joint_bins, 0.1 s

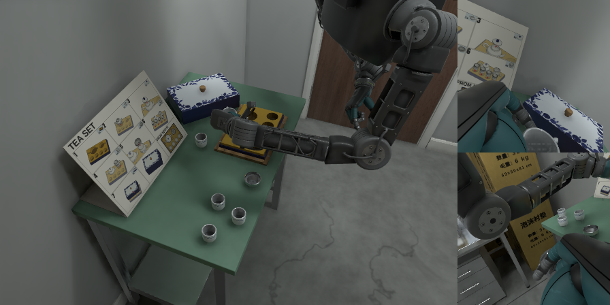R joints -39 23 -76 122 -70 -38 109, 31 164 170, -3 79 -61, 100 4 0, 39, tips 15 10 124, 15 84 126, 6 43 74, -10 40 66. L joints 19 14 -36 88 79 -60 2, 435 -81 170, -54 -65 -54, -77 64 0, 30, tips 15 -15 124, 15 -77 126, 6 -45 63, -10 -43 56. Torso joints 475. Base. Camera 810 802 970, -27 -64 -72, -92 40 0

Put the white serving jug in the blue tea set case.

128 128 128 128 128 128 128 104 128 128 128 128 128 128 128 128 128 128 128 128 133 127 116 124 136 127 123 39 128 128 128 128 128 128 128 128 128 128 128 128 128 128 128 128
